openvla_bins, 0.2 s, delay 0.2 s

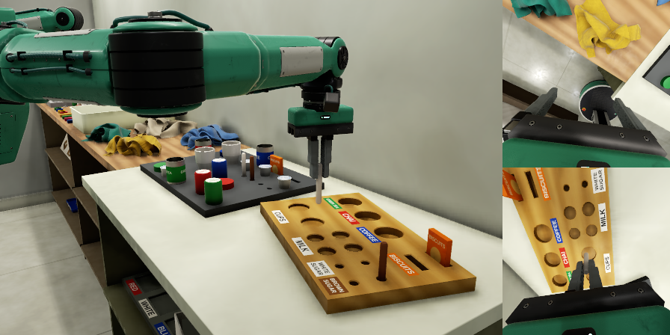R 129 7 836, 2 96 28, -97 9 -21, 10. L -560 -258 1426, 2 96 28, 79 15 -60, 110. Base. Camera 378, -2 -96 -28

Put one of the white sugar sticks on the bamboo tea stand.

141 140 95 128 128 128 19 128 128 128 128 128 128 255 128 128 128
